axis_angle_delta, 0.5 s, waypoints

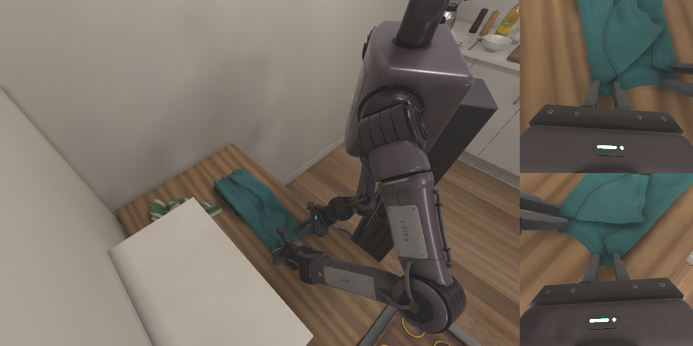R 201 142 818, 57 9 -82, 22 -98 4, 25. L 273 250 818, 41 -41 -81, -74 -67 -4, 25. Base. Camera 193 654 1725, 22 -62 -75, -95 -30 -3

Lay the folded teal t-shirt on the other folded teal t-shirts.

right position: 0.0 0.0 -0.1; rotation: -0.36 0.89 0.28 0.1; gripper: 2.4
left position: -0.1 0.0 -0.2; rotation: 0.52 0.22 0.83 0.5; gripper: 2.4
base: 0.0 0.0 0.0
